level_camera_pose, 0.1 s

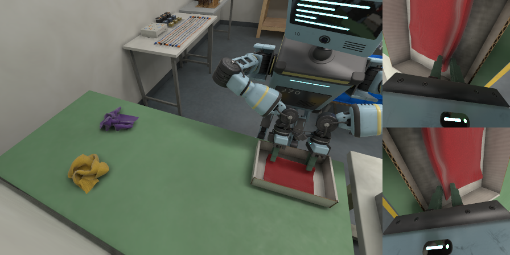R 340 720 462, -16 90 -42, -30 -45 -84, 20. L 478 720 411, -14 90 -41, 31 44 85, 20. Base. Camera 751, -4 73 68, 100 5 0
R585680365484590458470455416020 L619680353486590459531544585020 B500500500

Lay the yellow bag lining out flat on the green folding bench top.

R586679367486593465469463413020 L620680354488593465531537588020
